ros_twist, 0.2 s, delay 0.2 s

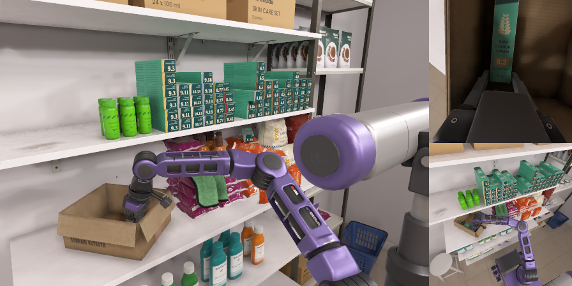R 552 275 1091, 20 18 -96, 61 -80 -2, 50. Camera -149 511 1575, 75 -61 -26, -63 -78 -1

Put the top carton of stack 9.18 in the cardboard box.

twist: {linear: {x: -0.012, y: -0.023, z: 0.123}, angular: {x: 0.41, y: -0.55, z: 0.00}}
gripper: {position: 0.050}
